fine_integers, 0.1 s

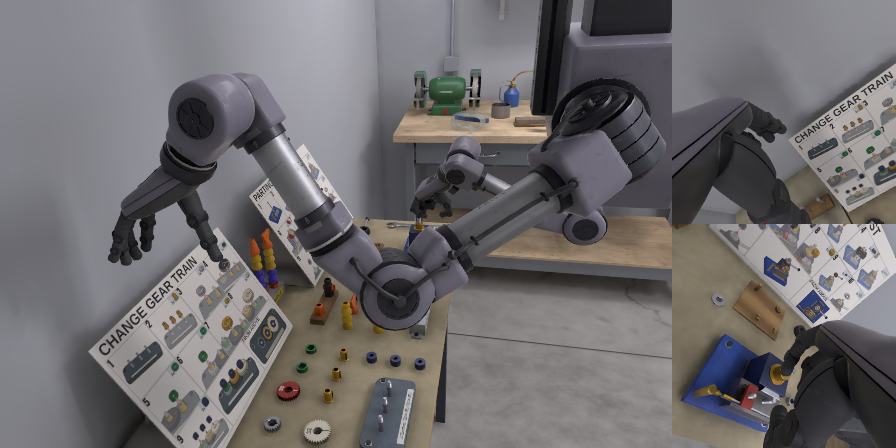R 325 -333 128, -14 -22 -96, 98 -20 -10, 19, tips 16 23 109, 23 70 110, 5 44 73, -11 40 65, -27 38 58. L 593 425 437, 0 0 -100, -100 0 0, 96, tips 15 12 123, 26 -105 124, 5 -106 125, -16 -106 122, -40 -102 103. Base. Camera 193 927 759, 28 -85 -45, -96 -28 -8
32465,-33262,12842,23367,19370,-3930,1910,1562,2255,10851,2296,6964,10965,500,4366,7298,-1134,4020,6478,-2707,3765,5835,59264,42462,43654,-22212,22215,-2,9600,1501,1197,12309,2592,-10542,12444,500,-10619,12530,-1612,-10635,12167,-3972,-10202,10318,0,0,0

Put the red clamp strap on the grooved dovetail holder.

32557,-33290,13243,23374,19371,-3966,1809,1590,2258,10852,2303,6941,10969,500,4345,7420,-1152,4011,6518,-2732,3748,5880,59263,42463,43656,-22213,22215,-1,9600,1500,1195,12310,2592,-10540,12445,500,-10616,12531,-1612,-10635,12167,-3972,-10201,10319,0,-9,-1
